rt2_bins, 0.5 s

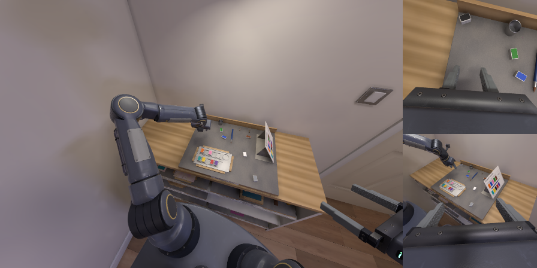R 291 -250 347, 59 64 -50, 73 -68 0, 110. L 586 285 85, 44 12 -89, 27 -96 0, 43. Base. Camera 42 34 714, 60 28 -75, 43 -90 0

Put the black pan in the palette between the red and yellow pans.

0 128 128 128 128 128 128 0 206 164 124 131 116 147 155 128 128 128
